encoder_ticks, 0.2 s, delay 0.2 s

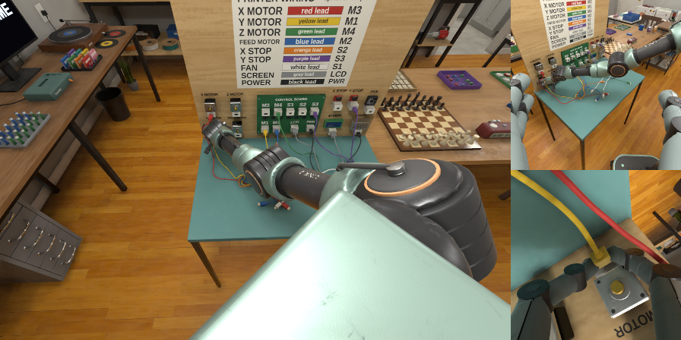R joints 45 10 30 -18 -37 -17, 755 -425 63, 59 -35 -72, 78 48 41, 27, tips 0 -6 143, 12 18 147, -12 58 147. L joints -14 146 117 44 65 148, 432 126 554, 0 -96 -29, -100 0 0, 126, tips 0 75 145, 12 -74 147, -12 -74 147. Torso joints 791. Base. Camera 112 -53 746, 45 -42 -79, -68 -73 0
2563,2160,2395,1843,1626,1850,27,0,-6,143,12,18,147,-12,58,147,1886,3708,3381,2552,2793,3728,126,0,75,145,12,-74,147,-12,-74,147,791,0,0,2048

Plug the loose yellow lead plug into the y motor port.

2560,2160,2397,1846,1622,1848,45,0,-20,140,12,29,147,-12,58,147,1882,3712,3379,2555,2795,3726,126,0,75,145,12,-74,147,-12,-74,147,791,0,0,2048
